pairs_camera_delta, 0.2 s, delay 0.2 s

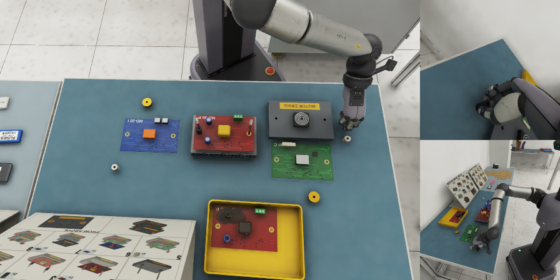R 372 -53 811, 4 36 93, -5 93 -36, 7, tips 14 30 104, 20 50 105, 5 50 105, -9 34 52. Base. Camera 775, -5 -36 -93

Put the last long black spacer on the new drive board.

position x=-3 y=-10 z=-26 grip=-7 thumb thumb_x=+1 thumb_y=+12 thumb_z=-4 index index_x=-1 index_y=-7 index_z=-2 middle middle_x=+0 middle_y=-6 middle_z=-3 ring ring_x=+0 ring_y=+0 ring_z=-2 | base forward=+0 left=+0 turn_left=+0.0
